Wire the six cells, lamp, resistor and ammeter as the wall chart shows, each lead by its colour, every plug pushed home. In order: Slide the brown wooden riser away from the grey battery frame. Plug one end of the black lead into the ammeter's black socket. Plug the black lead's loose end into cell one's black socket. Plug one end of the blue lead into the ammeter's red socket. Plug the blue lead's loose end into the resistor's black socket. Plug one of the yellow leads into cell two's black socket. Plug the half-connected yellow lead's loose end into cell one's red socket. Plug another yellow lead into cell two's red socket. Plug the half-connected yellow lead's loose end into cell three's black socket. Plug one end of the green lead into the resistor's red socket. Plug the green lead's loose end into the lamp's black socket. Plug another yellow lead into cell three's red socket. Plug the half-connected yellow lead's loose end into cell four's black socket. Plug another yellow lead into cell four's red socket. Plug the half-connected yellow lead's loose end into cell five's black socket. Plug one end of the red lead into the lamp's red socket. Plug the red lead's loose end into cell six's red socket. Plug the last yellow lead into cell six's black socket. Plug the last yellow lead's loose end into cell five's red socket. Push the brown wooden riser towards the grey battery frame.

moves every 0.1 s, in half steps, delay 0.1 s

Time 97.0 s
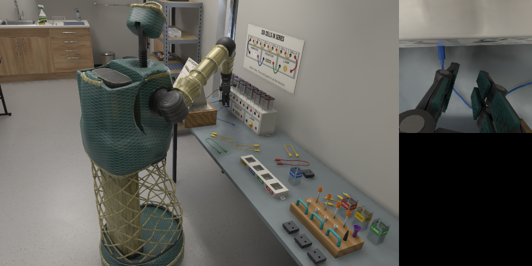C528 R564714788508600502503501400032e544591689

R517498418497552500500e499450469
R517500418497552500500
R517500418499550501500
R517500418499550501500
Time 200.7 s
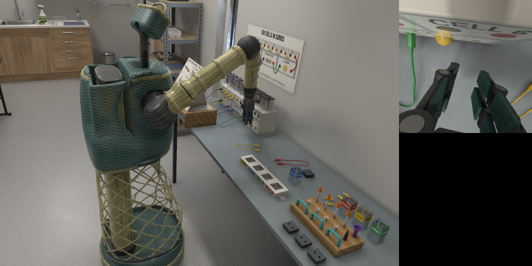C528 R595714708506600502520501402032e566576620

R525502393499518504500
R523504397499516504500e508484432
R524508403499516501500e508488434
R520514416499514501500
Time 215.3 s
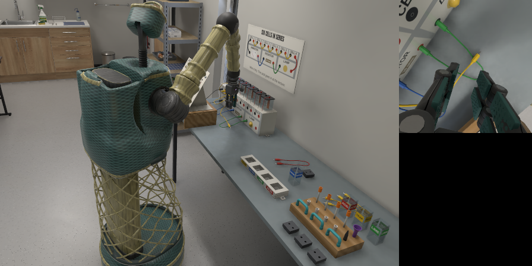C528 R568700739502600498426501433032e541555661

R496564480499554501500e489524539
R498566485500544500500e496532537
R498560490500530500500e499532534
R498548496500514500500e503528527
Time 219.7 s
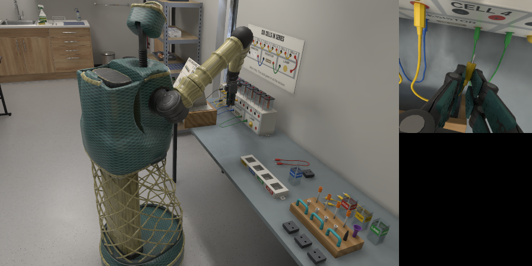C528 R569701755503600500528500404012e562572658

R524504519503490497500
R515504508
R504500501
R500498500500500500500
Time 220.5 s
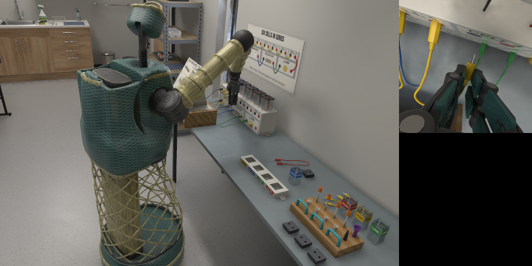C528 R573702760504600502538500408012e564576659

R515502519
R515502516499500501500
R513500509
R512498505
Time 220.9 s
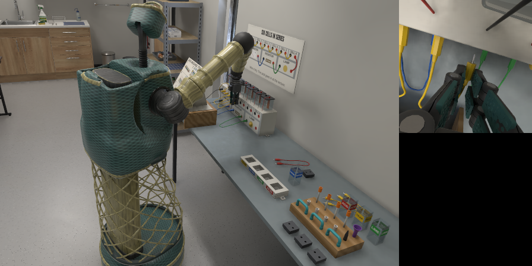C528 R576702763503600501538500408012e565579662

R513500504
R514500505e510510498
R510500504
hold
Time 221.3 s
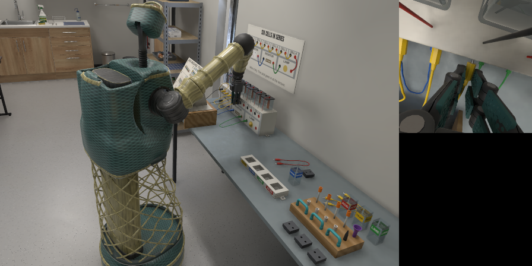C528 R579702765503600501538500408012e566581662

hold
hold
R507500504
R516500506
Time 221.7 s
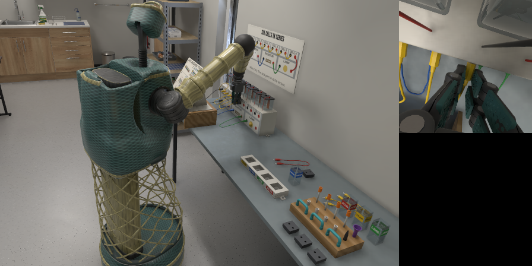C528 R579702765503600501538500408012e566581662

R520500508
R523500510
R517502508504500493500
R516502506507500490500
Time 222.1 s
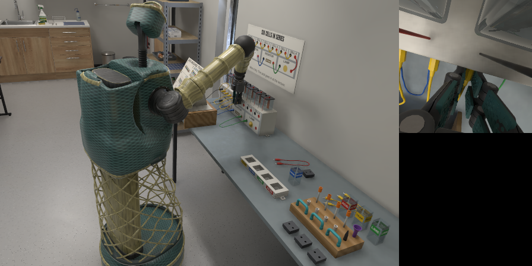C528 R581702766502600500538499408012e567583663

R509500505503500494500
R503498503499500501500
hold
hold
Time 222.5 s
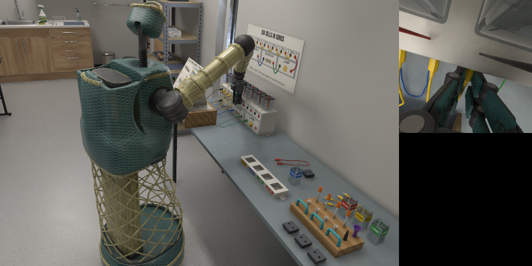C528 R581702766503600501538499408012e566582663

R501498501
R500500500500500500516
hold
hold
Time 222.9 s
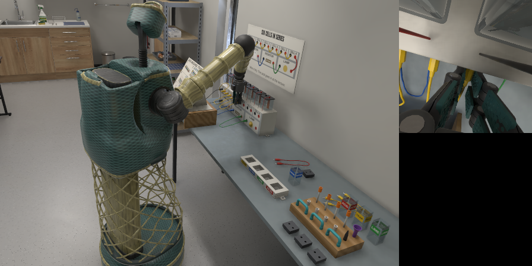C528 R581702765503600501538499408017e566582662

hold
R497496500
R494480497
R491464498500500500504e498480485
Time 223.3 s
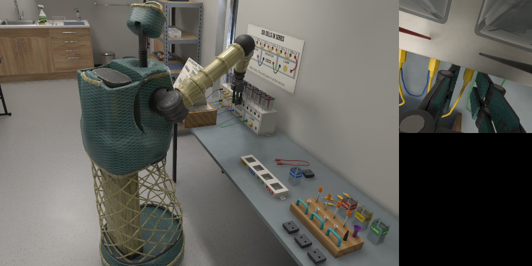C528 R581702765503600501538499408028e566582662

R490456496e498478482
R490458493
R484472485500500503500
R473484476
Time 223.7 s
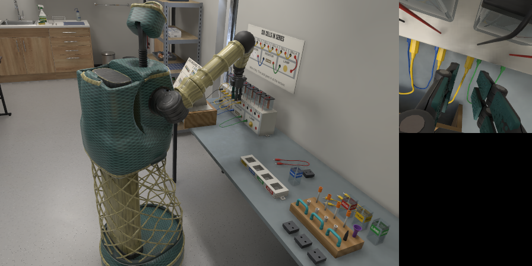C528 R578693764503600501538500408032e565577659

R460490461499500501500
R451494450497500503500e496468469
R454496455499500504500e501476469
R466498466e499482477
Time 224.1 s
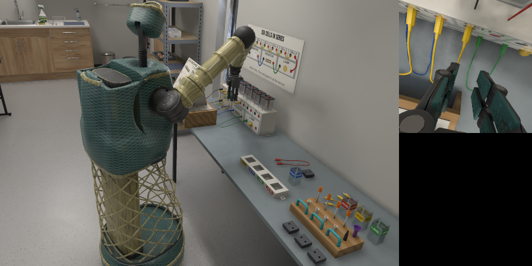C528 R569691755501600500538500408032e564570653

R482500481
R494500495499500501500
hold
hold
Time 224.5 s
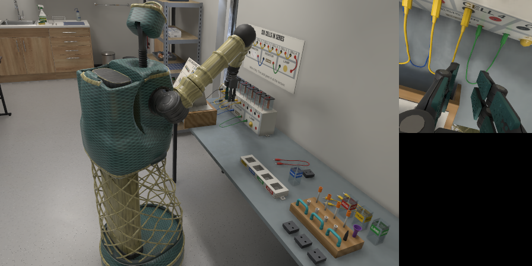C528 R566691752500600500538500408032e564567650

hold
B500500492
B500500477
R501500496 B500500462
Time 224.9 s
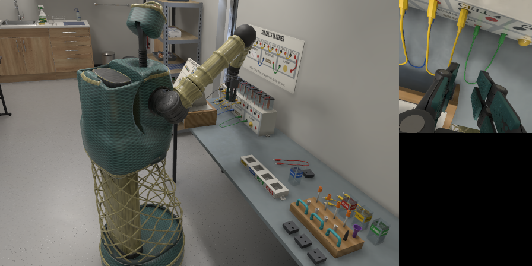C528 R568691750500600500537500407032e564568649

B500500449
R501498496 B500500439
R501498499 B500500433
B500500431
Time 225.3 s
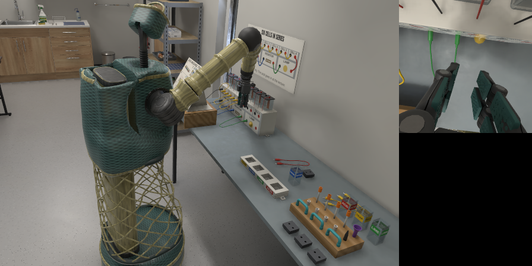C528 R588691724500600500521500402032e567568628

B500500434
B500500440
B500500449
B500500462
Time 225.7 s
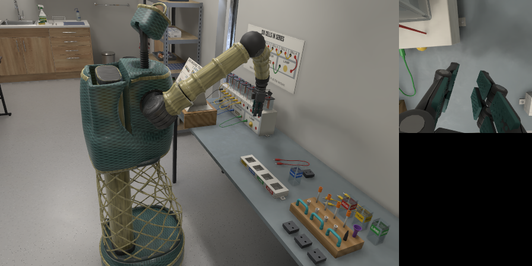C528 R605691690500600500501500400032e566568600

R499500504 B500500476
hold
R497502506
hold
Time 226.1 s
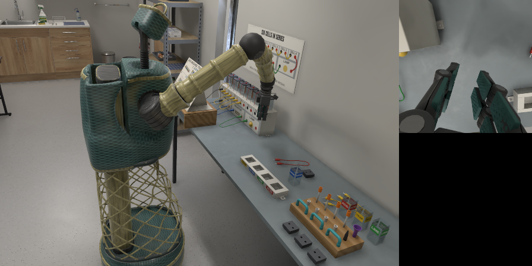C528 R609691680500600500495500400032e564568589

hold
hold
R511500483500492500500
R524500462500484500500
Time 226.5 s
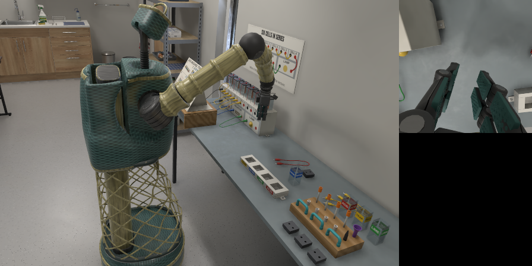C528 R609691680500600500496500400032e564568590

R537500439500478500500
R546500423501472499500e519518425
R550500416501468499500e520522416
R553500413500466500500e516524417
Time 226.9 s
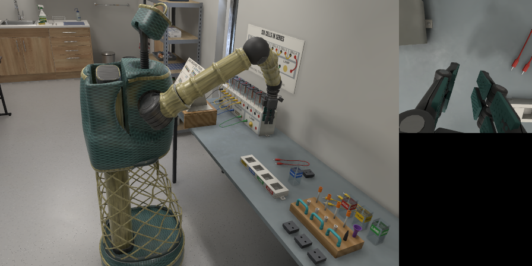C528 R618691666500600501515501401032e567570578

R554500411499466499500e513526420
R554500411500466497500e510526420
R554500411501466499500e508526423
R552500410500466500500e505528426
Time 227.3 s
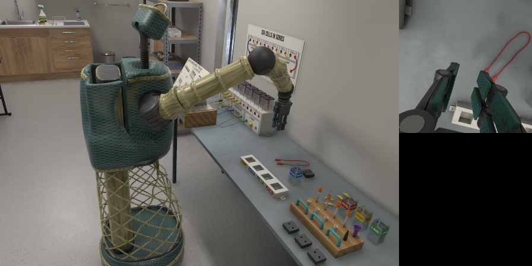C528 R630691646501600501541501409032e570576559

R552500410499466499500e502530429
R553500413500466497500e501530433
R553500413500466497500e501532436
R554500411499466499500e500532441
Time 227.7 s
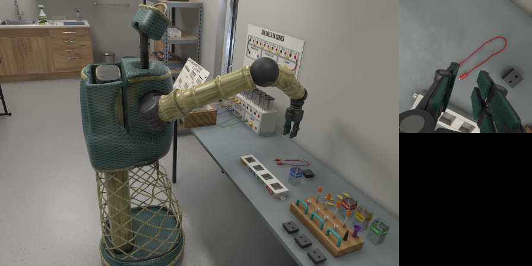C528 R642691626501600501564501423032e571583543

R555500412499464499500e500534446
R554500414501464499500e499534448
R551498414501466499500e498532452
R553500413499466499500e498532458
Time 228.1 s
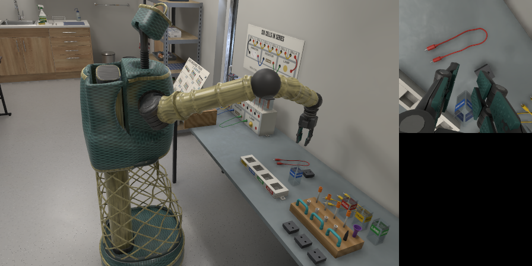C528 R654691606500600502582501443032e570590530

R553500413499466499500e500534462
R554500411500466497500e498530466
R554500411500466497500e500532470
R553498413500466500500e502536474
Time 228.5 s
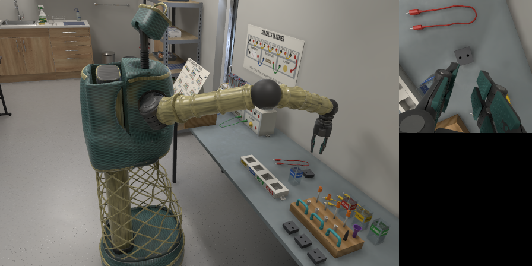C528 R667691586500600502594500466032e570598521

R553500413500466500500
R553504413500464497500
R551508414500464497500
R550514416499464499500e511542497
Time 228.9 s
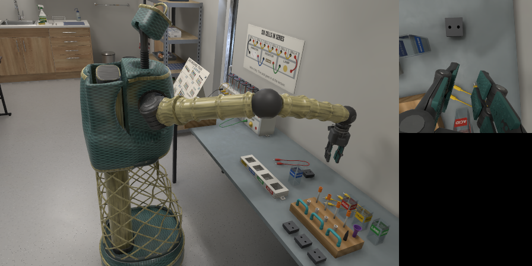C528 R678692566500600503600501493032e571605516

R549526420499462499500e516550501
R545536427500462497500
R533548449500466497500
R520560469499470499500
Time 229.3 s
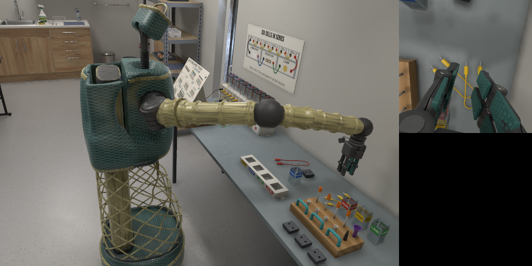C528 R689698549499600504598500521032e574616516

R513572482499474499500
R509580487501478499500
R504570490501486499500
R501550496499494499500
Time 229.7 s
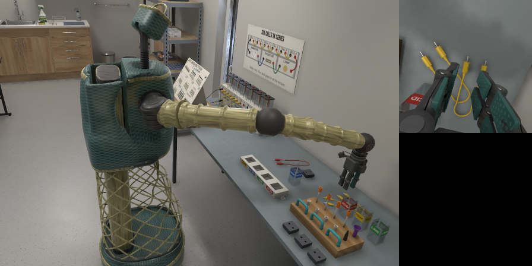C528 R692715545498600504592500539032e578626519

R499524501499498499500e504516501
Re501510496
R499498501
hold
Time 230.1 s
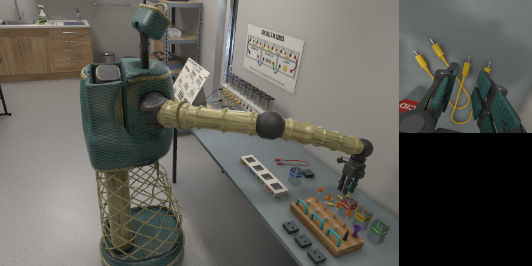C528 R692720545498600503591500541032e579630520

hold
hold
R497496500
R497496500
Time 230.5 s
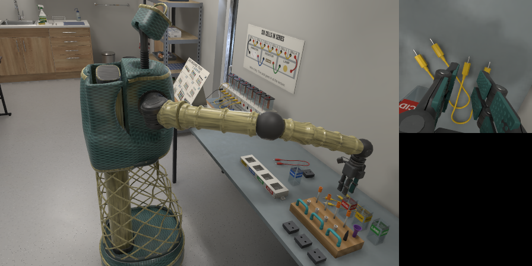C528 R692720544499600503591500541032e578630520

hold
hold
R501512499496498499490
R501528496494496497500
R503540494493496496500
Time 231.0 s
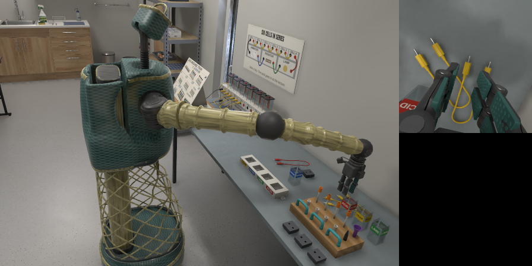C528 R692721544499600502591500541032e579630520

R504542496493496496500
R503536497494498497500
R501530499496498499500
R500526500
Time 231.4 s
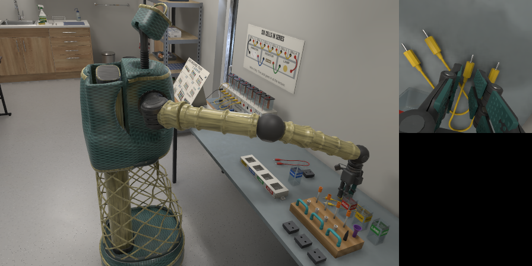C528 R693730543501600497590500543022e580633522

R499524501
R497514500
R497512500500500500478
hold
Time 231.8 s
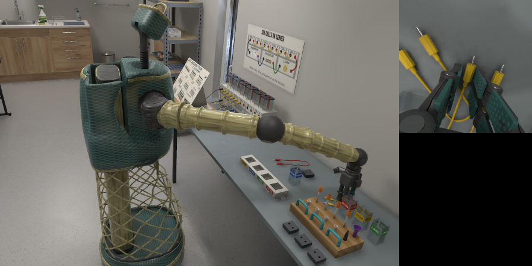C528 R693733543501600496590500544022e581635523

R500512500
hold
hold
hold
R500484503
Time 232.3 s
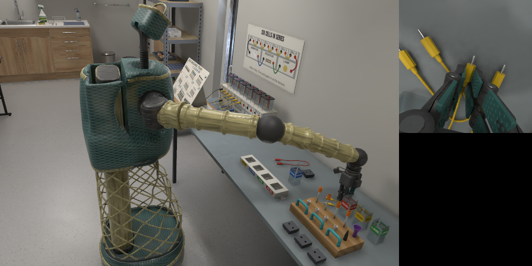C528 R693733542501600496590501544012e581635523

R499454501
R497430500e488468481
R496416502501500501500
R497410500504500501500
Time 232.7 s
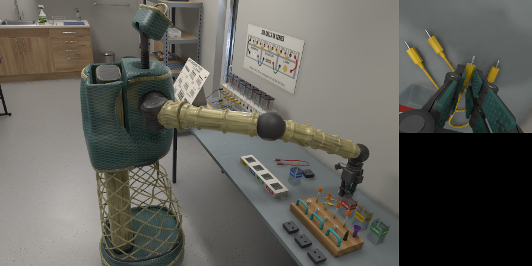C528 R693725542502600496590500544012e579631520

R499410499
R499408499503500503500
R499404501
R500404503503500503500e494470500
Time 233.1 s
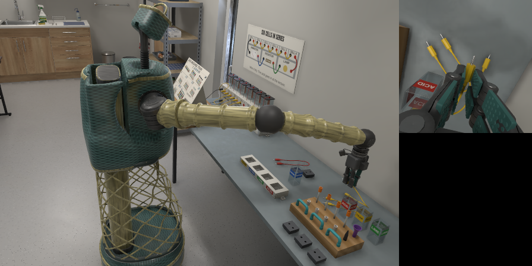C528 R692705542501600499590500544012e576621518

R500406503
R499408501503500503500
R500406503
R500406506501500501500
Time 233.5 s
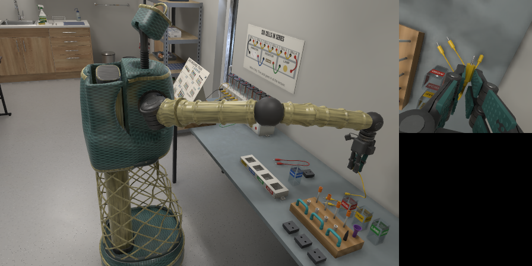C528 R692684542499600501590500544012e575613518

R499406504501500501500e496472513
R499408501503500503500e496476516
R500414500e500476521
R500430503501500501500e501480520
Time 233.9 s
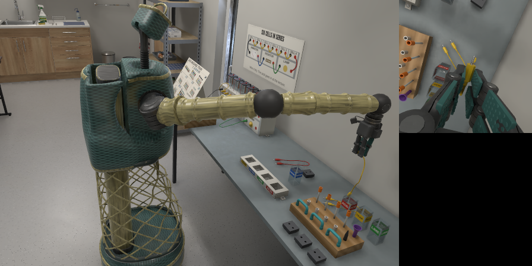C528 R692664543498600503590500544012e574607521

R499448504
R499472501
hold
hold
